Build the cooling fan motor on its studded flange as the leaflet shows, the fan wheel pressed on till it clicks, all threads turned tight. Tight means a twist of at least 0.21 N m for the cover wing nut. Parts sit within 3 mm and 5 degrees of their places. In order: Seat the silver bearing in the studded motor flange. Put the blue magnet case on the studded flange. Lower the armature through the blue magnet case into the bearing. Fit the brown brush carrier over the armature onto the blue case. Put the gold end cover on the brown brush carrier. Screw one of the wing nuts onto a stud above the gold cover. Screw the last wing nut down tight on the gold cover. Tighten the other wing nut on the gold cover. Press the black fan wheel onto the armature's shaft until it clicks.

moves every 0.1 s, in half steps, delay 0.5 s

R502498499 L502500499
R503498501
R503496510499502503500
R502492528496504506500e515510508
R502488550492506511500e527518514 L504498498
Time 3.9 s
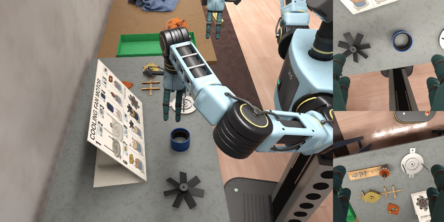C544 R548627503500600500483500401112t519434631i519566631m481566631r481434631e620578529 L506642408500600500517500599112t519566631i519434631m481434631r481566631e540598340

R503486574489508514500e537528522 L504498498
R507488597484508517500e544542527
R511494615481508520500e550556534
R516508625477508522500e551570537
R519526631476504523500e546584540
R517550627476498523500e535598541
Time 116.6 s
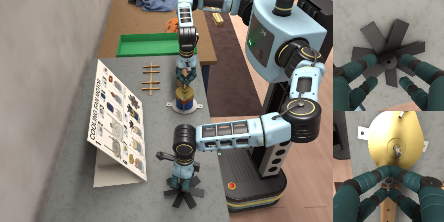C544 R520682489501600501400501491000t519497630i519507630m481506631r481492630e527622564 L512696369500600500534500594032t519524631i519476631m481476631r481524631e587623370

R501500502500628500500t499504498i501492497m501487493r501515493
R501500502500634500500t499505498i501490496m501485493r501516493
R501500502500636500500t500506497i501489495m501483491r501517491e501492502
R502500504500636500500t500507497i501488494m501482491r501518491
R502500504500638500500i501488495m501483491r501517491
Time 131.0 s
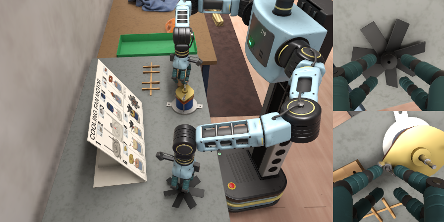C544 R516684491500600500446500416014t519485631i519515631m481515631r481485631e527628567 L512696369500600500534500594032t519524631i519476631m481476631r481524631e587623370

R526500499500648500500
R523500493500650500500
R522500490500650500500t500501500
R519500484500648500500i500499500
R515500481500648500500
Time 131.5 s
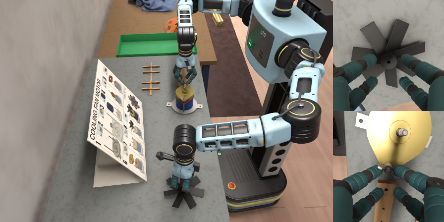C544 R520685494500600500400500505015t519485631i519516631m481515631r481485631e528628570 L512696369500600500534500594032t519524631i519476631m481476631r481524631e588624370

R510500480499648498500i500498500
R505500478499650498500
R499500479500650500500
R497500479500642500500e495496476
R496500487500600500500e497494484
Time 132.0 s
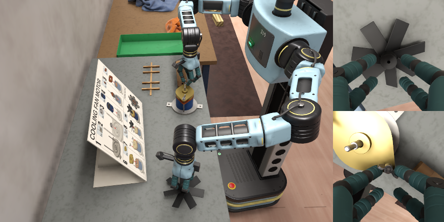C544 R524685491500600500457500590015t519485631i519516631m481515631r481485631e527629568 L513696369500600500534500594032t519524631i519476631m481476631r481524631e588624370

R499500494500554500500e498496492
hold
Ri500497499
hold
hold
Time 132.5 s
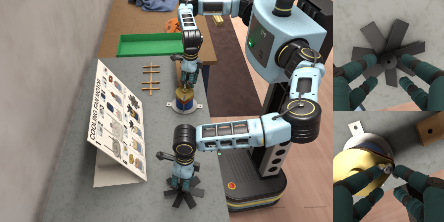C544 R524685486500600500553500585014t519485631i519516632m481515631r481485631e526629563 L512696369500600500534500594032t519524631i519476631m481476631r481524631e587623370

hold
R504488509498452501500
R508478516498406501500t499500500
R507472523498368501500
R504474527500356500500t500499500i500501500
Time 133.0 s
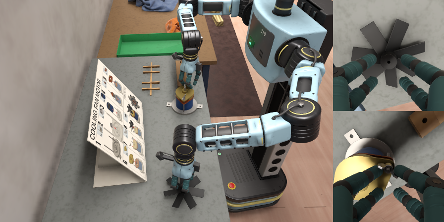C544 R524685486500600500560500580014t519485631i519515631m481515631r481485631e526629563 L512696369500600500534500594032t519524631i519476631m481476631r481524631e587623370

R500484527500354500500
R494492525500352500500t501500500
R489498523500352500500
R485498520501352502500
R481500516501352502500
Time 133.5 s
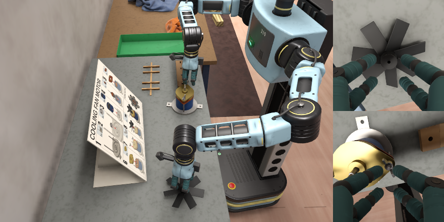C544 R525681489500600499502501600012t518485631i519513631m481515631r481485631e527628566 L513696369500600500534500594032t519524631i519476631m481476631r481524631e587623370

R479500512500352500500
R478500506500352500500
R479498501500352500500
R479498497498352501500
R480500492498352501500e497496488
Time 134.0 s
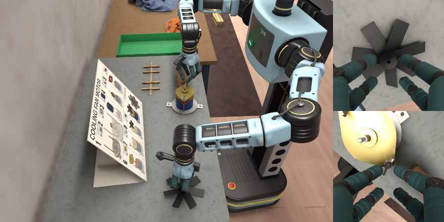C544 R522680493500600500413500550013t519485631i519515631m481515631r481485631e528628570 L512696369500600500534500594032t519524631i519476631m481476631r481524631e587623370

R483500488498352501500e495494480
R486502485501360502500
R492512488501400502500
R498524496500452500500
R505526506500528500500
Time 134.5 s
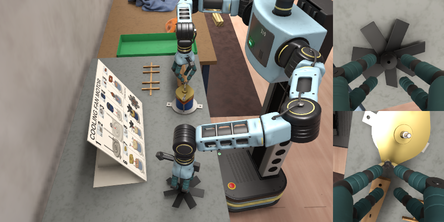C544 R517680493500600500415500448013t519485631i519515631m481515631r481485631e528628569 L512696369500600500534500594032t519524631i519476631m481476631r481524631e587623370

R510520517500588500500
R516510519500628500500
R519504517498642501500
R524502513500646500500
R524500508500648500500
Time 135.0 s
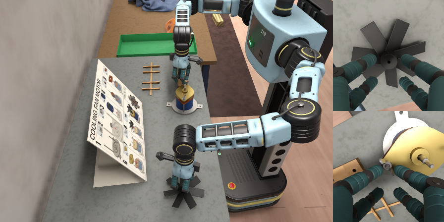C544 R515683491500600500458500409013t519485631i519515631m481515631r481485631e527628567 L512696369500600500534500594032t519524631i519476631m481476631r481524631e587623370

R526500503500648500500
R526500499500648500500e499498498
R523500493500648500500
R522500490500648500500i500499500
R519500484500648500500
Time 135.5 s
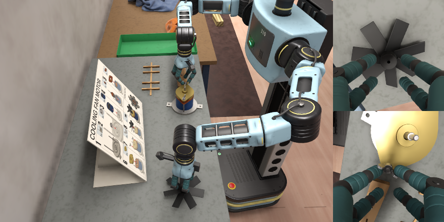C544 R519685494500600500401500484014t519485631i519516631m481515631r481485631e528630570 L513696369500600500534500594032t519524631i519476631m481476631r481524631e587623370

R515500481500648500500
R510500480499648498500
R505500478499648498500
R499500479500648500500
R498498481500634500500t499500500i500498500
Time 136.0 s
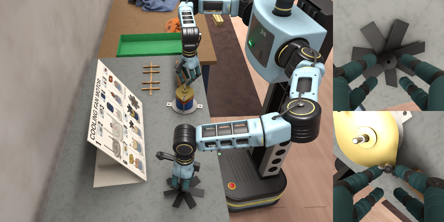C544 R524685492500600500439500579014t519485631i519516631m481515631r481485631e528630568 L513696369500600500534500594032t519524631i519476631m481476631r481524631e587623370

R499490494500554500500
R504480509498462501500
R505474520498392501500i500497499
R506474526498362501500t501500500i500498499
R500482527501354502500i500500499
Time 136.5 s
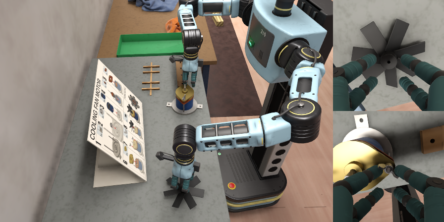C544 R524685487500600500538500592015t519485631i519516631m481515631r481485631e527632564 L513696369500600500534500594032t519524631i519476631m481476631r481524631e587623370

R494492525501352502500i500501500
R489498523500352500500
R485500520500352500500
R481500516500352500500e503490510
R479500512500352500500
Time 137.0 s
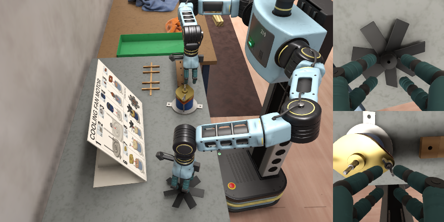C544 R525680490500600499480501598013t518485631i519514631m481515631r481485631e527630567 L513696369500600500534500594032t519524631i519476631m481476631r481524631e588623370

R478498506500350500500
R479498501500350500500
R478498495498352501500
R480500492498352501500
R483500488499352503500
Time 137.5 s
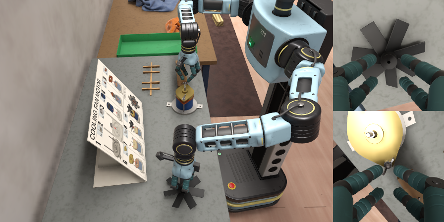C544 R521680494500600500405500530013t519485631i519515631m481515631r481485631e528629570 L512696369500600500534500594032t519524631i519476631m481476631r481524631e587623370

R487502486499358503500
R492512488501398502500
R497524495500452500500
R505526506500528500500
R510520515500590500500
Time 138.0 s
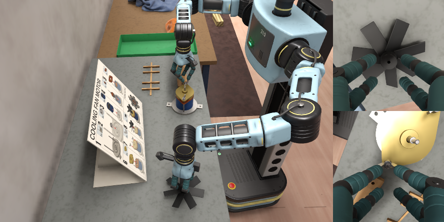C544 R516680492500600500429500430013t519485631i519515631m481515631r481485631e527629568 L512696369500600500534500594032t519524631i519476631m481476631r481524631e587623370

R516510519500628500500
R520504519500644500500
R524502513500646500500
R525502510500648500500e503502512
R526500503500648500500e501502502
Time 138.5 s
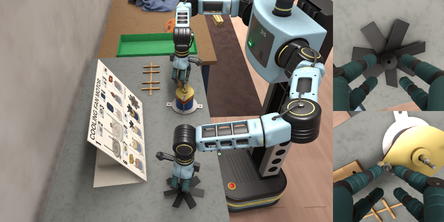C544 R516684491500600500446500416014t519485631i519515631m481515631r481485631e527631567 L512696369500600500534500594032t519524631i519476631m481476631r481524631e588623370

R526500499500650500500e500504500
R523500493500650500500e497502490
R522500490500648500500
R519500484500648500500
R515500481500648500500
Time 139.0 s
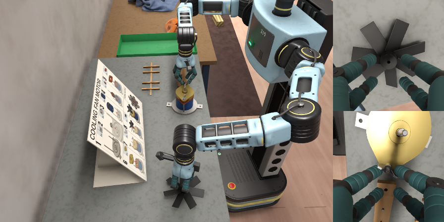C544 R520685494500600500400500505015t519485631i519516631m481515631r481485631e528631570 L512696369500600500534500594032t519524631i519476631m481476631r481524631e587623370

R510500480500650500500t500501499i500498499
R505500478500650500500
R500500478500648500500
R497500479498640501500t500501500
R496500487498600501500
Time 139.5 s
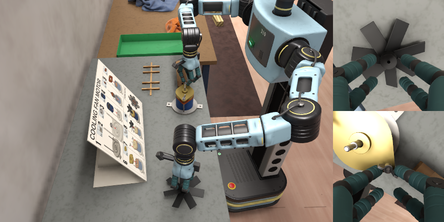C544 R524685491500600500457500590015t519485631i519516631m481515631r481485631e527632568 L513696369500600500534500594032t519524631i519476631m481476631r481524631e587623370

R499500494498556501500
Ri500497500
hold
R501498502
hold
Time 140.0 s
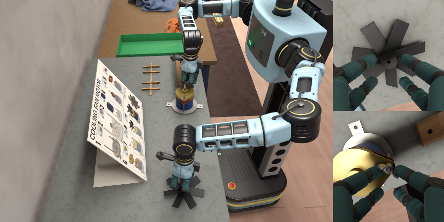C544 R524685486500600500553500585014t518485631i519516631m481515631r481485631e527634563 L512696369500600500534500594032t519524631i519476631m481476631r481524631e587623370

hold
R504490509500452500500
R508480516500404500500i500497499
R507474523500368500500t500499500
R506476526500356500500i500500499
R500482527500354500500i500502500
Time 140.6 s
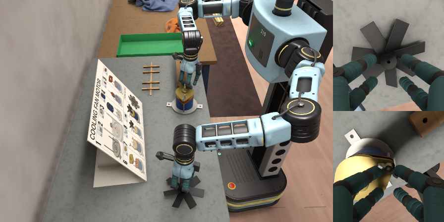C544 R524685486500600500560500580014t518485631i519515632m481515631r481485631e527634563 L513696369500600500534500594032t519524631i519476631m481476631r481524631e587623370

R495490527500352500500
R489496523500352500500
R485500520500352500500
R481500516500352500500
R479500512500352500500
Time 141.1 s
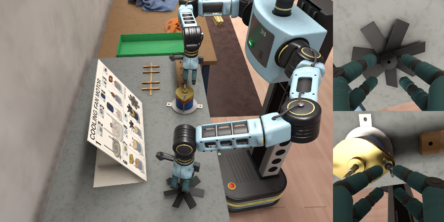C544 R524681489500600500491500600012t518485631i519513631m481515631r481485631e527632567 L513696369500600500534500594032t519524631i519476631m481476631r481524631e587623370

R478498506500352500500
R479498501498352501500
R479498497498354501500
R480500492498352501500
R483500488499352503500
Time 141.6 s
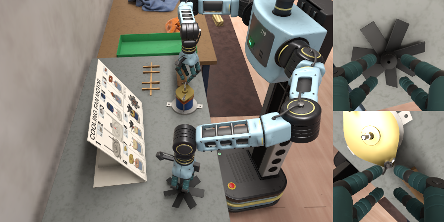C544 R522680493500600500408500540014t518485631i519515631m481515631r481485631e528631570 L512696369500600500534500594032t519524631i519476631m481476631r481524631e587623370

R486502485501360502500
R492512488501400502500
R498524496500454500500
R505526506500528500500e502508504
R510520517500588500500e503504512
